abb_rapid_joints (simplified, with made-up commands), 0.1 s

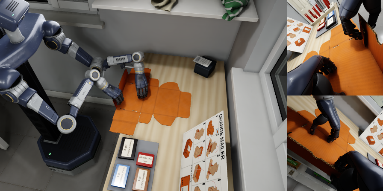R joints 8 60 -74 93 24 -95 70, 497 33 837, 0 0 -100, 100 0 0, 7, tips 16 41 121, 21 63 124, 4 63 123, -12 65 122, -28 67 109. L joints 6 55 -3 52 38 -94 -68, 618 136 817, 1 1 -100, -33 94 0, 62, tips 16 -8 125, 21 -85 125, 4 -84 125, -12 -86 122, -28 -88 110. Torso joints 487. Base. Camera 854 -753 1872, -15 63 -76, 98 21 -1
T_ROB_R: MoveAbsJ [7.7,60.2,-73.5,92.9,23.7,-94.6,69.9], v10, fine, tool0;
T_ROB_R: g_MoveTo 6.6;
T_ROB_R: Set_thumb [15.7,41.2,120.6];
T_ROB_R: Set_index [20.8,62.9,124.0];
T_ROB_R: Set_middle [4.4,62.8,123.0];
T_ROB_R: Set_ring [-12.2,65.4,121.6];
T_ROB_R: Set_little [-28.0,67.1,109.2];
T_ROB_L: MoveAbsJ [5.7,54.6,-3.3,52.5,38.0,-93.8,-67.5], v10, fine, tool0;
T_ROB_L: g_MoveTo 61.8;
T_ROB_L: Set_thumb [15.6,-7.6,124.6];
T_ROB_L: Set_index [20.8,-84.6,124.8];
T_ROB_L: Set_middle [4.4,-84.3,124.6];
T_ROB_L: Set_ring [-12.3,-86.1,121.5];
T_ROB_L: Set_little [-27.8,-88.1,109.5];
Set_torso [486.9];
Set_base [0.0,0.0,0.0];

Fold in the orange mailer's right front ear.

T_ROB_R: MoveAbsJ [7.6,60.8,-72.9,93.0,24.4,-95.1,69.4], v30, fine, tool0;
T_ROB_R: g_MoveTo 0.0;
T_ROB_R: Set_thumb [15.7,44.3,118.6];
T_ROB_R: Set_index [20.8,61.1,122.9];
T_ROB_R: Set_middle [4.4,66.4,123.1];
T_ROB_R: Set_ring [-12.2,69.1,121.7];
T_ROB_R: Set_little [-28.1,71.8,109.2];
T_ROB_L: MoveAbsJ [5.9,53.4,-3.0,51.5,38.1,-92.7,-68.8], v100, fine, tool0;
T_ROB_L: g_MoveTo 60.8;
T_ROB_L: Set_thumb [15.4,-8.8,125.0];
T_ROB_L: Set_index [21.3,-84.7,125.0];
T_ROB_L: Set_middle [4.2,-85.3,124.9];
T_ROB_L: Set_ring [-12.4,-86.6,121.5];
T_ROB_L: Set_little [-27.7,-88.7,108.7];
Set_torso [486.1];
Set_base [0.0,0.1,0.0];
